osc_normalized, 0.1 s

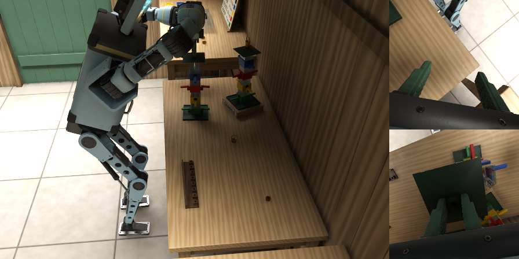R 407 -1 1170, 0 -1 -100, 9 100 -1, 23. L 339 395 973, -33 -28 -90, -63 77 -1, 72. Base. Camera 287 -1628 1968, 6 79 -61, 100 -8 -1

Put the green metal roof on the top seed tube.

[0.012, 0.088, -0.006, 0.000, 0.000, 0.000, 1.00, 0.000, 0.000, 0.000, 0.000, 0.000, 0.000, -0.31, 0.000, 0.000, 0.000]
